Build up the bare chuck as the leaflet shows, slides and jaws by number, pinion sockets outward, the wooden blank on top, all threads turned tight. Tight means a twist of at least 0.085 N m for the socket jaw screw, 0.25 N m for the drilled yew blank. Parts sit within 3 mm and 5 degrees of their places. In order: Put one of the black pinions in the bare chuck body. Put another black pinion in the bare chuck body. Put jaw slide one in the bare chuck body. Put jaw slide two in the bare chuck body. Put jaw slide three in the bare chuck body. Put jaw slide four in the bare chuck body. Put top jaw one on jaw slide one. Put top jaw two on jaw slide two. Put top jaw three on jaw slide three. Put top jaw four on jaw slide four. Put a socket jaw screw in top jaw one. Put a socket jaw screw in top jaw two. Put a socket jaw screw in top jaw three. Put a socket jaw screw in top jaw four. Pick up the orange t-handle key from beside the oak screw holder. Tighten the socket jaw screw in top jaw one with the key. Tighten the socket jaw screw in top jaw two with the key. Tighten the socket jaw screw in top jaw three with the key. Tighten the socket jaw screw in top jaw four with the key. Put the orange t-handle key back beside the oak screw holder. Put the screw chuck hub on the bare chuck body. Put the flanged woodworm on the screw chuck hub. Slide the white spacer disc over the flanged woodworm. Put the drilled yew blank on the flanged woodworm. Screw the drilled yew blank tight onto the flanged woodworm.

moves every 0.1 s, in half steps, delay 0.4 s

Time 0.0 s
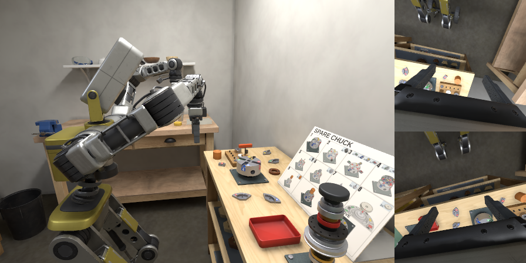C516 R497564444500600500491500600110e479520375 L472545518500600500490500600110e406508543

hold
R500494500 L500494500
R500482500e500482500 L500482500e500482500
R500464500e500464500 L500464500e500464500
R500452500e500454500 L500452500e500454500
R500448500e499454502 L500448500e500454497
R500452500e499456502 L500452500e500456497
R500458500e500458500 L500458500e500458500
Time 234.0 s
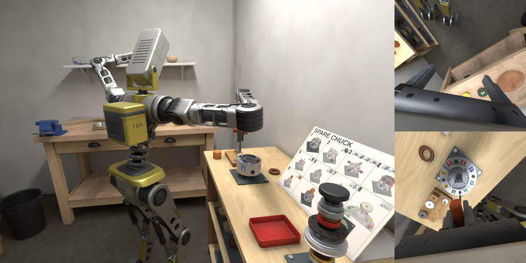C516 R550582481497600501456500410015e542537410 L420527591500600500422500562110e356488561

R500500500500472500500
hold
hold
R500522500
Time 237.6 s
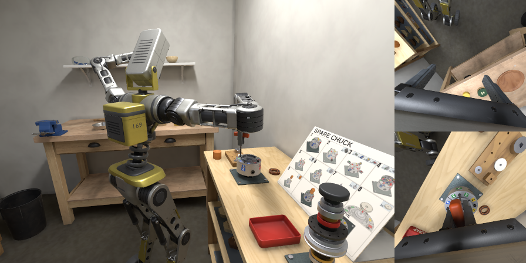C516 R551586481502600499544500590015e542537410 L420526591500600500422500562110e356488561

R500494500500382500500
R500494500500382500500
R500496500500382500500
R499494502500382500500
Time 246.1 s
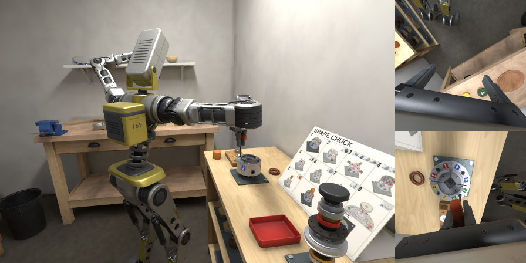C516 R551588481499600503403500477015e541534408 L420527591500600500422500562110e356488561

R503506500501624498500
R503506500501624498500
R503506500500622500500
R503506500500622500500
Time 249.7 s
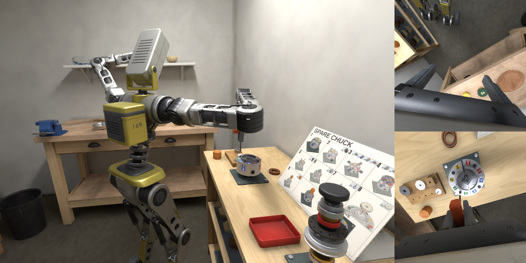C516 R551582481497600499507500400015e543538410 L420527591500600500422500562110e356488561

R501542498
R500540500499498502500
R500522500500506500500
R500508500500550500500
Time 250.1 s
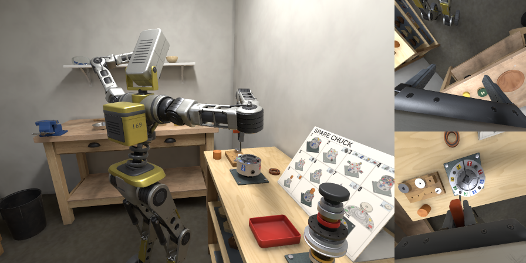C516 R551582481497600500508500400015e543538410 L420527591500600500422500562110e356488561

R502506501500594500500
R502506501500618500500
R502506501500622500500
R502506501498622499500
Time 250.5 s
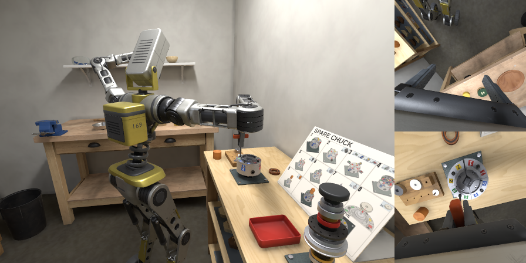C516 R551588481497600499506499400015e542537410 L420526591500600500422500562110e356488561

R502506501498624499500
R503506500500624500500e500500500
R503506500500624500500
R504506501500622500500
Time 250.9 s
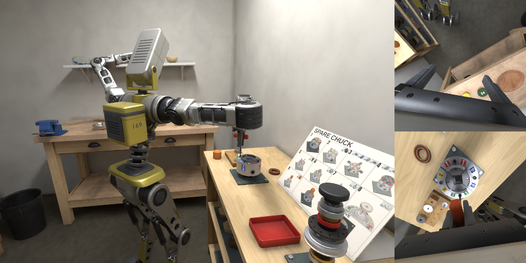C516 R551588481497600502436500423015e541535408 L420527591500600500422500562110e356488561

R503506500500622500500
R503506500500624500500
R503506500500624500500
R503506500500624500500
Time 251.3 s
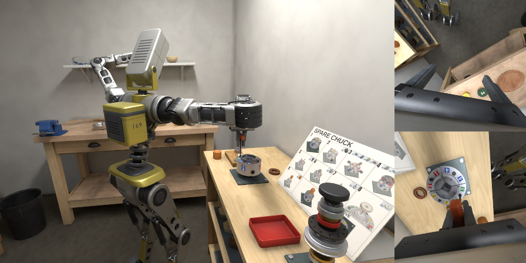C516 R551588481500600503401500513015e541535408 L420527591500600500422500562110e356488561

R503506500498624499500
R503506500498622499500
R503506500501622498500
R503506500501624498500
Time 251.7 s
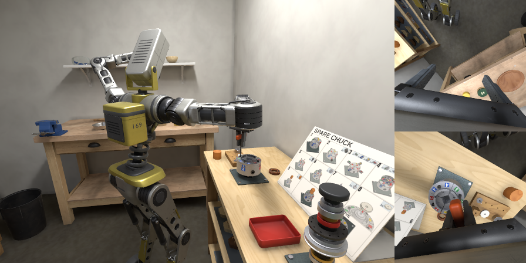C516 R551588481501600502438499578015e541535408 L420527591500600500422500562110e356488561

R503506500500624497500
R501506498498624499500
R501504498501616498500
R501498498501574498500
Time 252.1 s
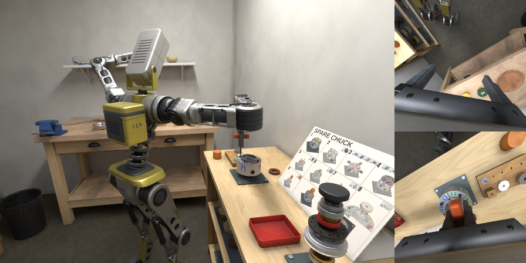C516 R551589480502600499521500598015e542537409 L420527591500600500422500562110e356488561

R502492501498520499500
R502488501498456499500
R502490501500408500500
R500494500500384500500
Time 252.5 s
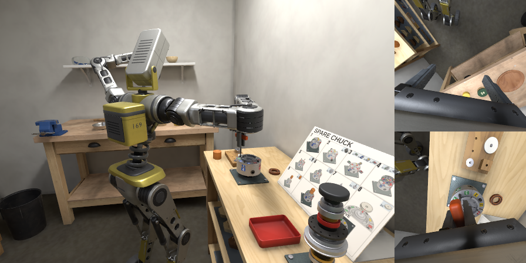C516 R551589480501600497588500547015e543538410 L420527591500600500422500562110e356488561

R500496503502378501500
R500496503502378501500
R502494501500378500500
R499494502500378500500
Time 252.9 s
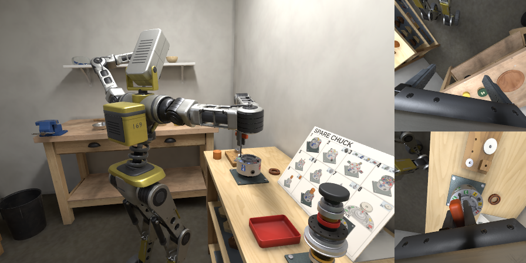C516 R552587480502600498569500572015e543538410 L420526591500600500422500562110e356488561

R499496502500378500500
R499496502500378500500
R499496502500378500500
R499496502500378500500
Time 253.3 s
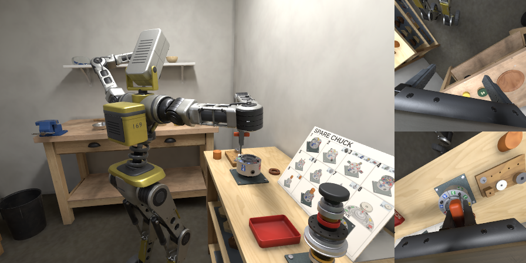C516 R552586481503600501487500599015e542536409 L420526591500600500422500562110e356488561

R500496500500378500500
R498496499500378500500
R498496499500378500500
R498494499500378500500
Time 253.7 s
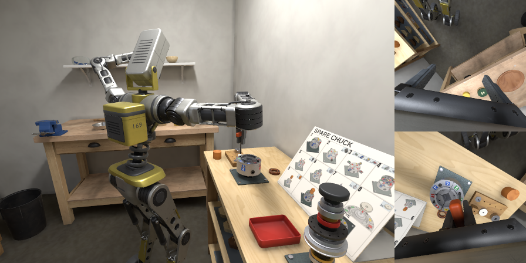C516 R551585481501600502421500561015e541535408 L420527591500600500422500562110e356488561

R498494499500378500500
R498496499500378500500
R498496499500378500500
R498496499500378500500
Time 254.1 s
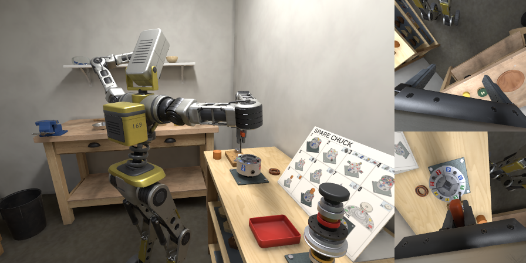C516 R551584481499600503406500467015e541535409 L420527591500600500422500562110e356488561

R500496500500378500500
R501496498500378500500
R501496498500386500500
R501498498500426500500
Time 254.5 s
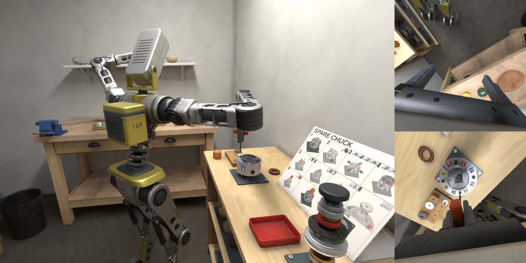C516 R551583481497600501466500406015e542537410 L420527591500600500422500562110e356488561

hold
hold
R500500500500500500500
hold
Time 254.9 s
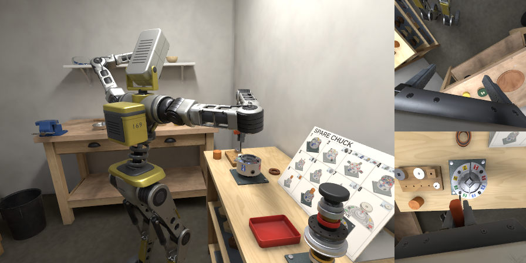C516 R551582480497600498540500408015e543539411 L420527591500600500422500562110e356488561

R500498500500490500500
R500498500500450500500
R500496500500414500500
R500498500500434500500
R500498500500474500500
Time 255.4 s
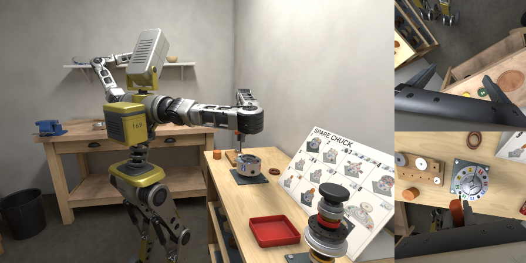C516 R551582480498600498551500414015e543539411 L420527591500600500422500562110e356488561

hold
R500500500
R500504500
R500524500
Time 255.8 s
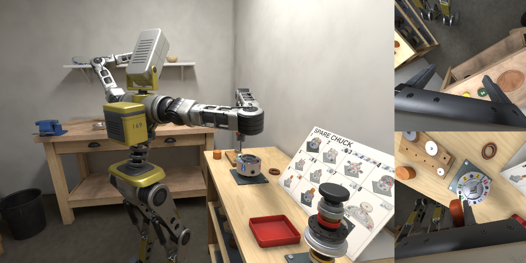C516 R551582480499600497582500443015e544540411 L420527591500600500422500562110e356488561

R500542500500498500500
R500538500
R500522500500508500500
R500510500500550500500
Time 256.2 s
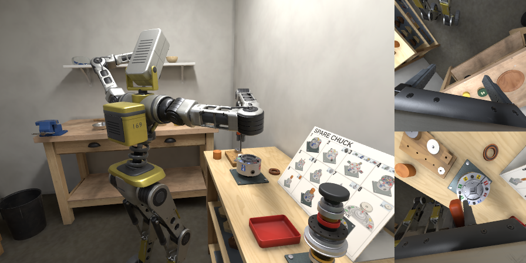C516 R551582480499600497583500445015e544540411 L420527591500600500422500562110e356488561

R500506500500592500500
R500506500500616500500
R499506502500620500500
R499506502500620500500
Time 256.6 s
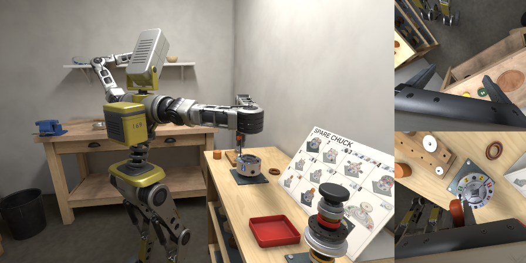C516 R551589480498600497580499440015e543539411 L420526591500600500422500562110e356488561

R500506503500622500500
R500506503500622500500
R500506503500622500500
R500506503500620500500
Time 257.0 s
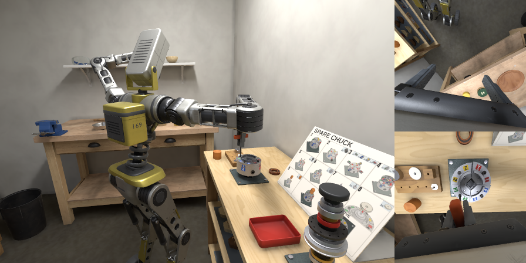C516 R551589480497600499512500401015e542537409 L420527591500600500422500562110e356488561

R500506503502620501500e500498494
R503506503502622501500
R503506503502622501500
R503506503500622500500
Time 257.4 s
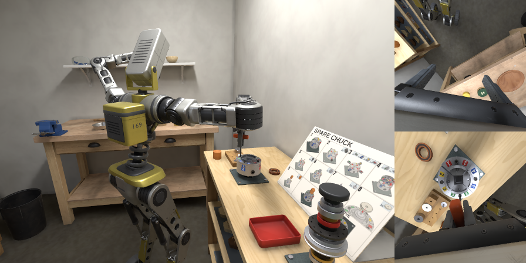C516 R551589481498600501439500420015e542535409 L420527591500600500422500562110e356488561

R503506503500620500500
R503506503501620498500
R503506503501622498500
R503506503501622498500
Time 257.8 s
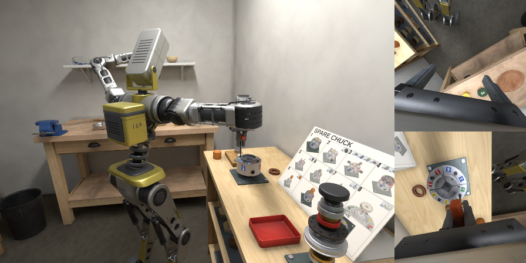C516 R551589481499600503400499495015e541535408 L420527591500600500422500562110e356488561

R504506501501622498500
R503506500501622498500
R503506500501614498500
R504506501500574500500
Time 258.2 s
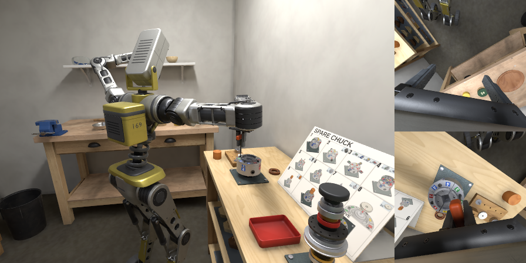C516 R551589481502600501440500580015e541535409 L420527591500600500422500562110e356488561

R504506501500532500500
hold
hold
R504506501501494498500
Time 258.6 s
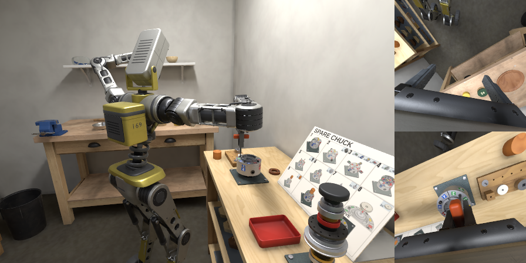C516 R551589480503600499509500600015e542536409 L420527591500600500422500562110e356488561

R504502501501482498500
R504478501500474500500
R503454500500466500500
R501446496501438498500
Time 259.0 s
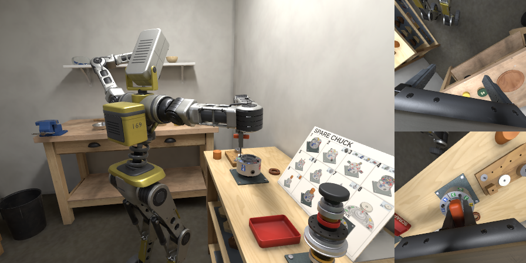C516 R551589480503600499522501598015e542537410 L419527591500600500422500562110e356488561

R499454492501408498500
R500470487500392500500
R502484486500390500500
R500492484500390500500
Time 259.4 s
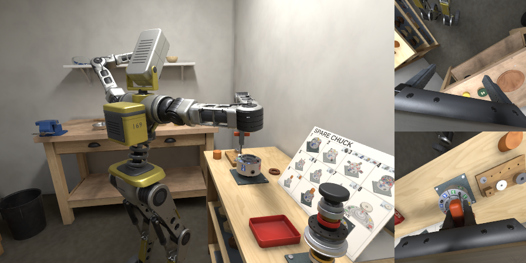C516 R552584481503600500504500600015e542537409 L420527591500600500422500562110e356488561

R499496483498388499500
R500498482498388499500e485486487
R502500483500388500500
R502500483500390500500
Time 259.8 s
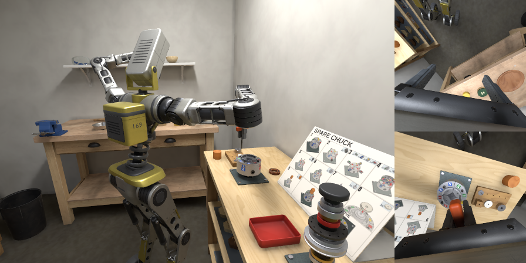C516 R552577478502600502437500578015e539531406 L420527591500600500422500562110e356488561

R499500483500390500500
R500500482500388500500
R500500482500388500500
R500500482500388500500
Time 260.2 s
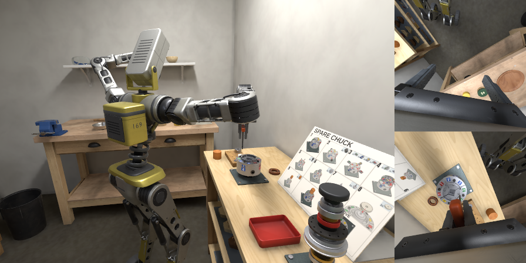C516 R552577475500600503400500508015e536527403 L420527591500600500422500562110e356488561

R502500483500388500500
R503500481498390499500
R500502482500390500500
R500502482500388500500
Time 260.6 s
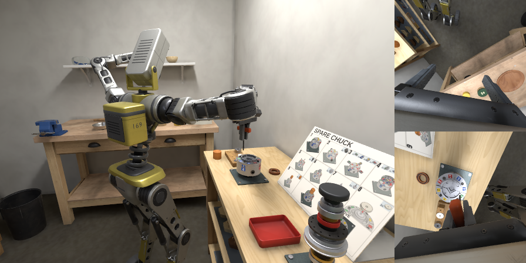C516 R552577471498600503425500433015e533525400 L420527591500600500422500562110e356488561

R502506483500392500500
R502516489500416500500
R501524493500442500500
R500516497500470500500
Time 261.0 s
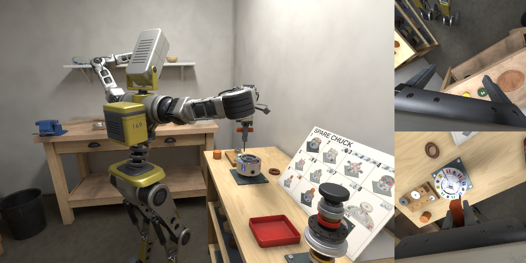C516 R552577467496600500507500400015e530523398 L420527591500600500422500562110e356488561

R498506499
R500500500500498500500
R500500500
hold
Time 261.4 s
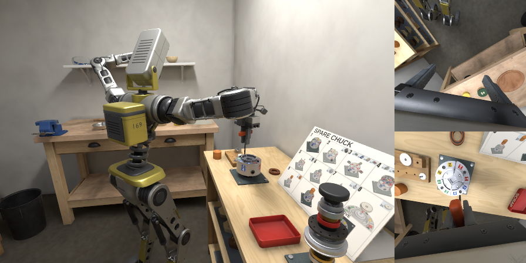C516 R552580464497600498555500417015e529523398 L420527591500600500422500562110e356488561

R500504500
R500518500498500499500
R500532500
R499530502
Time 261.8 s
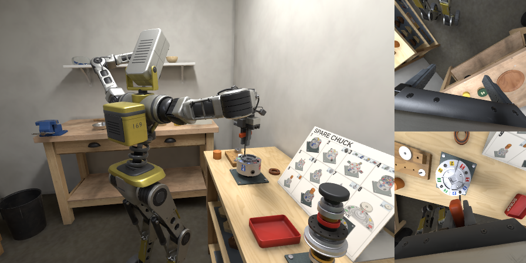C516 R552581464497600498560500420015e529523398 L420527591500600500422500562110e356488561

R500520500
R500514500
R500512500500508500500
R499508502500548500500
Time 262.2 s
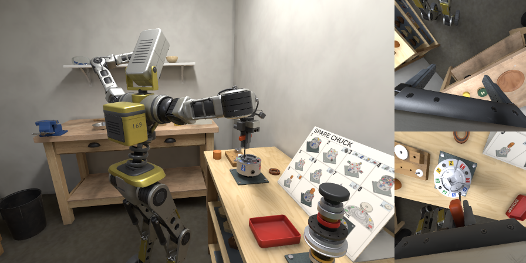C516 R552585464498600497560499420015e530523398 L420527591500600500422500562110e356488561

R500504503500594500500
R500504503500618500500e498502499
R500504503502622501500
R500504503501622498500
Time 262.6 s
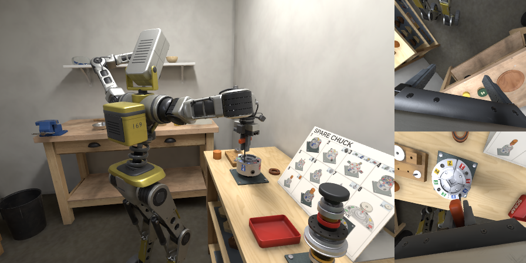C516 R552588464498600498548499412015e530523398 L420527591500600500422500562110e356488561

R500504503501624498500
R502504504500624500500
R502504504502622501500
R502504504503622500500
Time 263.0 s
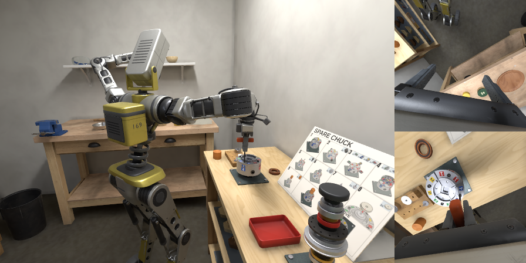C516 R552588465497600500475499403015e529523398 L420527591500600500422500562110e356488561

R502504504501624498500
R502504504501624498500e498498499
R502504504503622500500
R503504503503622500500
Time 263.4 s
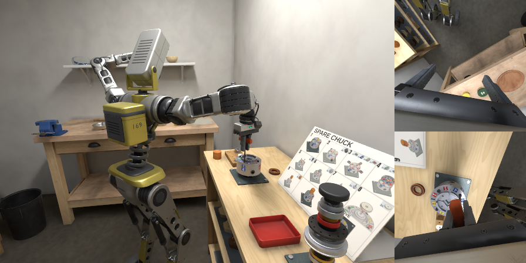C516 R553588465499600502405500468015e528520397 L420527591500600500422500562110e356488561

R503504503503622500500
R502504501501624498500
R502504501501624498500
R502504501501622498500
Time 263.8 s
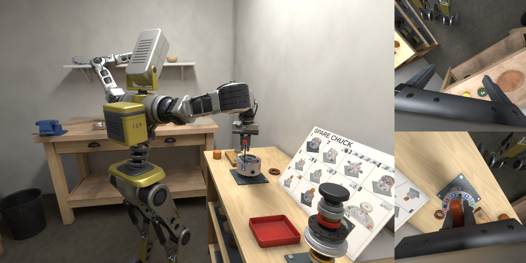C516 R553588465501600502410500544015e528519397 L420526591500600500422500562110e356488561

R502504501503622497500
R502504501503624497500e505502504
R502504501503616500500
R500498500503574500500
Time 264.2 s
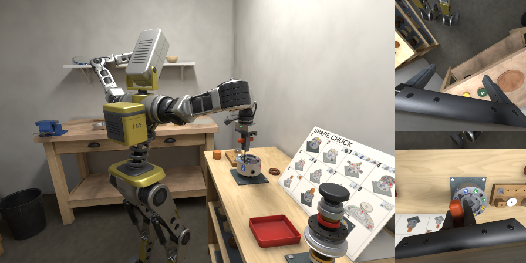C516 R553588465503600499488501599015e528517399 L420527591500600500422500562110e356488561

R500490500501522498500
R500488500501458498500
R502490501500410500500
R499494502500388500500
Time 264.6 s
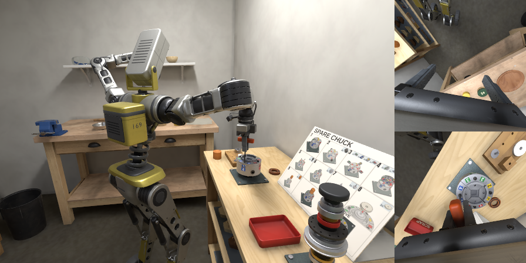C516 R553588464503600497559501581015e529517399 L420527591500600500422500562110e356488561

R500494503499382502500
R499494502499382502500
R499494502499382502500
R499494502500382500500
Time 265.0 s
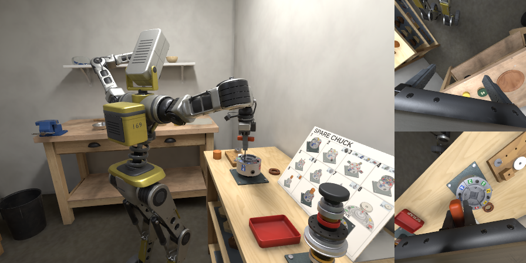C516 R553586465504600499521500598015e528516399 L420526591500600500422500562110e356488561

R499494502500382500500
R499496502499384502500e502516494
R497496500499382502500
R498496499499382502500
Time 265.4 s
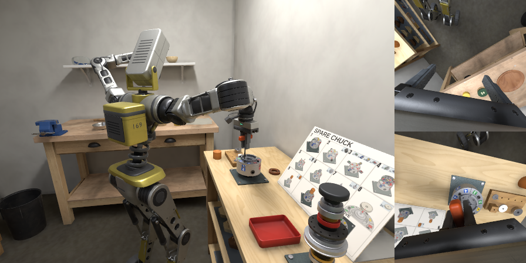C516 R553585465503600502432500573015e527517397 L420527591500600500422500562110e356488561

R498494499500382500500
R498494499500382500500
R498494499500382500500
R498496499499382502500
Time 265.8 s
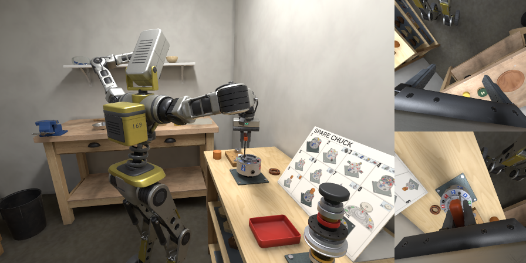C516 R553584465500600503400500496015e527520397 L420527591500600500422500562110e356488561

R498496499500382500500
R501494498500382500500
R501494498500382500500
R501494498499382502500
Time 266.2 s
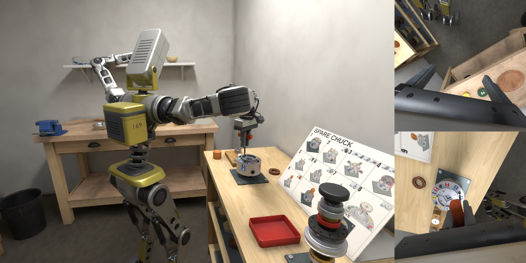C516 R552583465498600502430499429015e528521397 L420527591500600500422500562110e356488561

R500494497499390502500e507512504
R500496500500430500500
R500500500
R500502500500496500500
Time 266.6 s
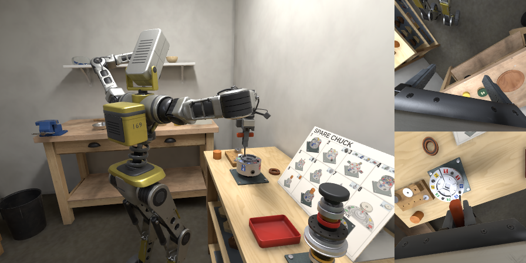C516 R552582464497600499508499400015e529523397 L420527591500600500422500562110e356488561

hold
R500504500
R498522499502500501500
R498540499
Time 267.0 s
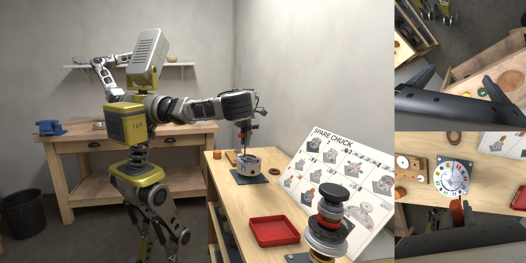C516 R552581464498600497548499412015e530525398 L420527591500600500422500562110e356488561

R500538500
R500522500500508500500
R502512501500548500500
R502512504500594500500
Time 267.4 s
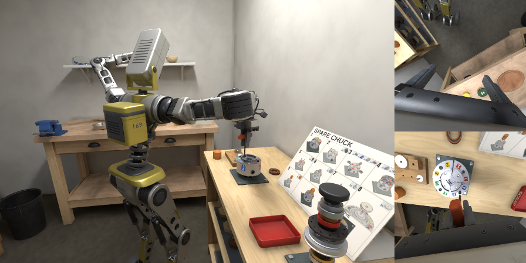C516 R552585464497600498548500412015e530524398 L420527591500600500422500562110e356488561

R502512504500618500500
R502512504500622500500e495498496
R502512504501622498500e494498495
R502512504501624498500
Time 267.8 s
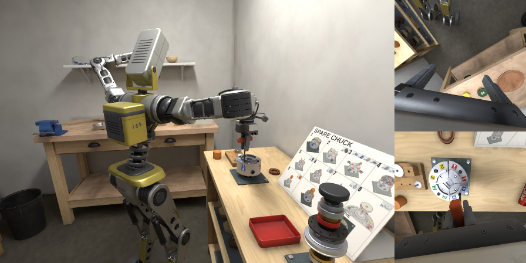C516 R552587464497600498527499404015e530524398 L419527591500600500422500562110e356488561

R503512503502624501500
R503512503502622501500
R503512503500622500500
R503512503500624500500
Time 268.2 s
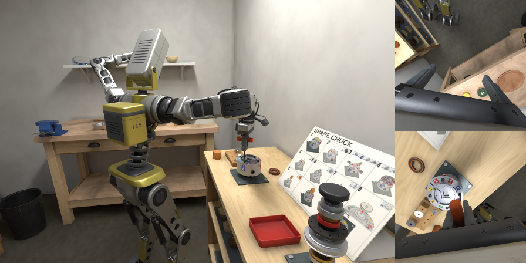C516 R552587465497600501443499418015e529523397 L419527591500600500422500562110e356488561

R503512500500624500500
R503512500500622500500e500498500
R503512500500622500500e503502503
R504512498500624500500
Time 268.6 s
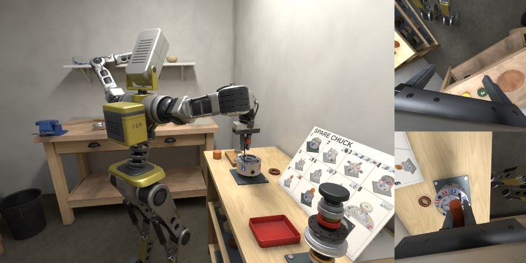C516 R553587465499600503400500492015e528521397 L419527591500600500422500562110e356488561

R504512498500624500500
R504512498500624500500
R503512497500622500500
R501512496499622502500
